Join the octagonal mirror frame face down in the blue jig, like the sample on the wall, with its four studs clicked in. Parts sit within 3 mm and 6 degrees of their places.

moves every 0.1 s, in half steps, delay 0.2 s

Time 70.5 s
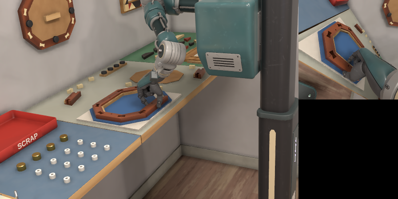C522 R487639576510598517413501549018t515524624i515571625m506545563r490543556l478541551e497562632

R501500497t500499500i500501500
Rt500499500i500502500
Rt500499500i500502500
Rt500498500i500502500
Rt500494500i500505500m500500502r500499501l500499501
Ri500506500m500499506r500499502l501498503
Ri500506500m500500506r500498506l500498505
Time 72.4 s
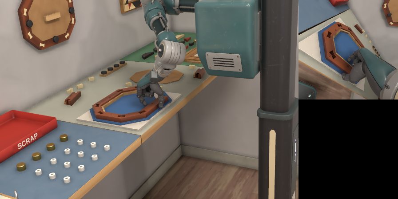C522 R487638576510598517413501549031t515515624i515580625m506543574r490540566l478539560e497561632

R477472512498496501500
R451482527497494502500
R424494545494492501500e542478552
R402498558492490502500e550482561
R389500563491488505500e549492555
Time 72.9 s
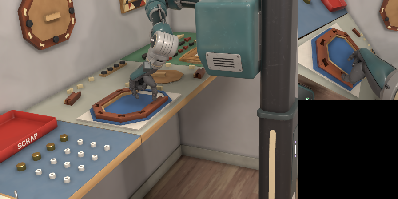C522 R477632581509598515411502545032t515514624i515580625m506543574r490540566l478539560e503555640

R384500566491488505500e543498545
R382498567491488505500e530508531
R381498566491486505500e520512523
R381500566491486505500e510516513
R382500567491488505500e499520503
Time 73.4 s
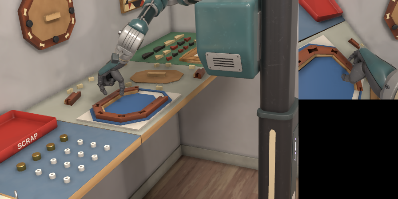C522 R446632600506600508406502535032t515514624i515580625m506543574r490540566l478539560e513555650

R384500566491488505500e489520493
R389502561491488505500
R400502555493490504500
R427506538495492503500
R455508522
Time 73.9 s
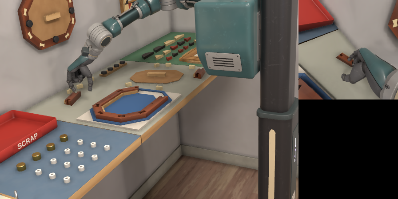C522 R416633617503600501403503525032t515514624i515580625m506543574r490540566l478539560e510561648

R479506508499498503500
hold
hold
R501500495
hold
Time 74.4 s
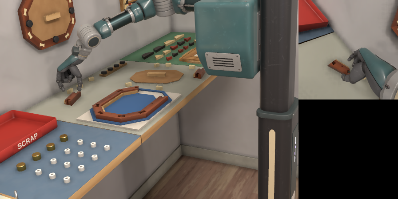C522 R410634621502600500403502522032t515514624i515580625m506543574r490540566l478539560e508564646

hold
hold
R501500495
hold
hold
hold
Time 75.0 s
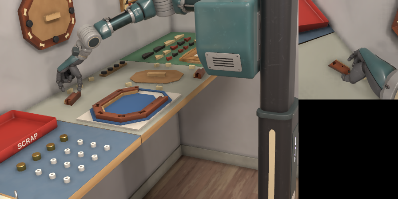C522 R410635620502600500403502522032t515514624i515580625m506543574r490540566l478539560e507564646

R500508493
R499518487
R499526487e488512488
R499526491t500503500i500497500e493514492
R500520496t500505500i500495500e494514494
R501514497e495510496
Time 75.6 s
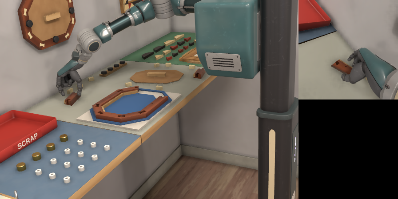C522 R409640618502600500403502522032t515515624i515579625m506543574r490540566l478539560e506566645

R501508497t500504500i500496500
Rt500504500i500496500
Ri500496500
Rt500504500i500496500
Rt500504500i500496500
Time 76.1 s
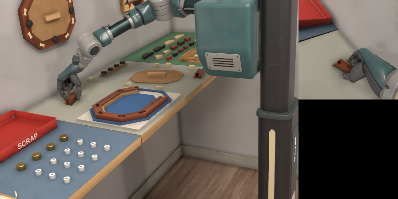C522 R409642618502600500403502522021t515522624i515572625m506543574r490540566l478539560e506567644

Rt500504500i500496500
Rt500502500i500497500
Rt501507498i501492498m500500498r500500498l501500498
Rt501513497i502487497m500500497r500500497
Rt501513497i502487497m500500497l501500497
R502498499t501514497i501486497m500500497r500500497
Rt501514497m500500497r500500497l501500497
R502498499m500500497r500500497
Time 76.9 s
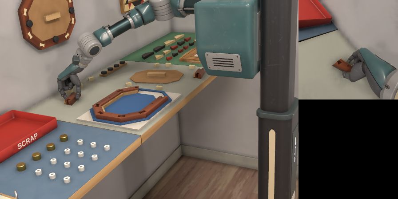C522 R409642618502600500403502522018t515524624i516570625m506543571r490540563l479539557e506567644

Ri502487497m500500497r500500497l500500498
Rm500500497r500500497l500500498
hold
R503492498500498500500m500500497r499501498l500501498
R505478497
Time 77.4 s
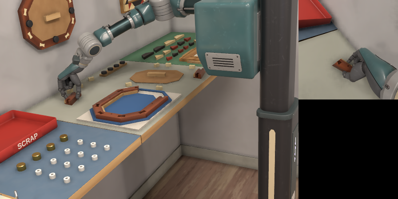C522 R409642619502600500403502522018t515524624i515569625m506543566r491540559l479539554e506567644

R521462497501490502500
R547448493501478502500m500501498r500501499l500501499
R579450493499462503500e566468561
R608468490499448505500e589478573
R626488488499440505500m500501500r500501499l500501499e604492573
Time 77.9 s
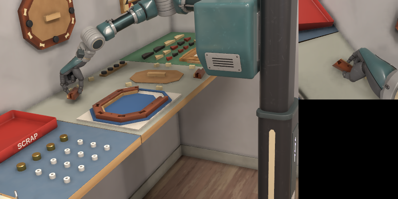C522 R416633618501600501401501511018t515524624i515569625m506544563r490541557l478541552e515561653

R634498486499436505500e608498564
R634500486499434505500e609504554
R634500486496434505500e611514546
R632502487496436505500e610524537
R632502487496436505500e610536528
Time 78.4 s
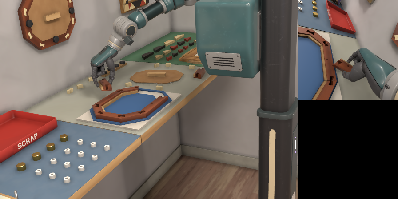C522 R449630616495600499410495456019t515524624i515569625m506545563r490542556l478542551e544560670

R621502489495440503500e594536517
R603504490494448501500e576528511
R574508491496460500500
R544512492497476499500
R520510495
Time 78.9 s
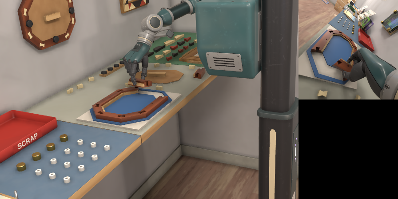C522 R480631614493599492445489417019t515524624i515569625m506545563r490542556l478542551e566567674

hold
R501502497500498500500
hold
hold
R501498497
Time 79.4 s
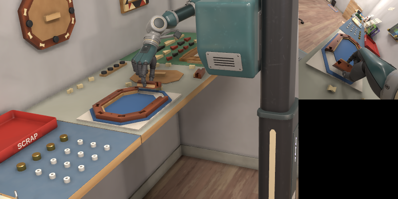C522 R484633613494599491451489413019t515524624i515569625m506545563r490542556l478542551e567569674

R501500497
R501504497497500499500
R501510497
R501516497497500499500
R501520497
R502520499
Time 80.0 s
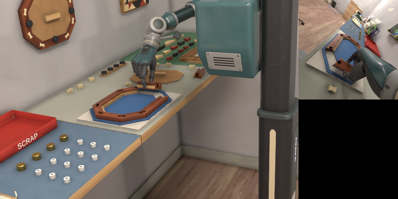C522 R484634613494599489451487414019t515524624i515569625m506545563r490542556l478542551e567570674

R501514502
R501508502
R500504504
R500502507
R500500507502500499500
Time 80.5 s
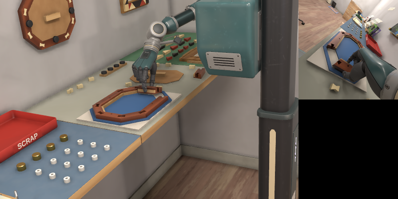C522 R484638614494599488451487414019t515524624i515569625m506545563r490542556l478542551e567572674

R500500504505500497500
R502502499510500497500
R500504496515500494500
R499504494515500491500
R499502494510500494500
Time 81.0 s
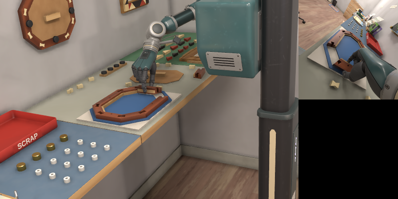C522 R484639615496600493451492413018t515525624i515571625m506545563r490542556l478542551e565570674

R499502494e488488500
R501500495502500499500t501512497i502485496r500501500e492492498
hold
hold
R501500497
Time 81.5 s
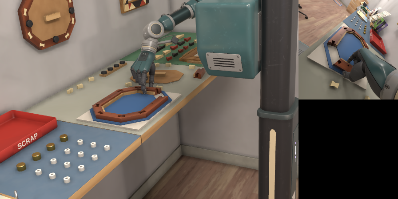C522 R483639615500600499451499413018t515525624i515570625m506545563r490542556l478542551e562568674

Rt501507499i501493499
R501498497t500501500i500501500
Rt500499500
Rt500499500i500501500
Rt500498500i500501500
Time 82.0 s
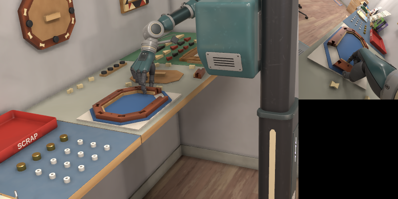C522 R483639615500600499451499413020t515523624i515571625m506545563r490543556l478542551e562568674

Rt500497500i500502500
Rt500495500i500505500m500499504r500498503l500499503
Ri500504500m500499506r500497504
Rm500500506r500498506l501498506
Rm500500506l500499503
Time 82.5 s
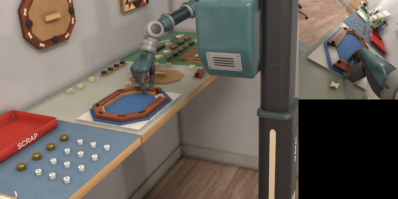C522 R483639615500600499451499413027t515518624i515576625m506544566r490541559l478541553e562568674

Rm500499505l500500503
Rm500499504r500500502l500500502
Rr500500502
Rm500500501r500500502
Rr500500502l501500501
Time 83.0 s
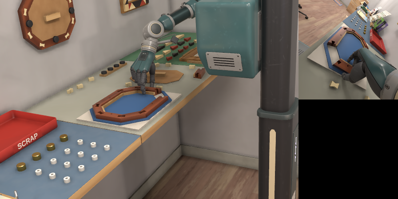C522 R483639615500600499451499413028t515517624i515577625m506543574r490540565l478540558e562568674

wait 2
R501486497t500497500i500503500l500499501
R503474498
R509470504499506498500i500502500
R520472514498516497500
R544482535495532491500
